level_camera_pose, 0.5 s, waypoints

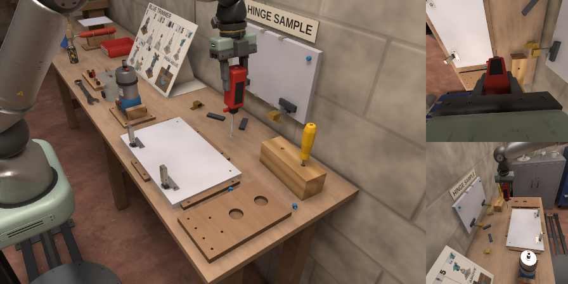R 62 371 776, 9 99 -15, 86 0 51, 42. Camera 624, 1 58 81, 100 -1 0
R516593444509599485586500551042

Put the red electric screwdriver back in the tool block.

R546590437509598485587499549032
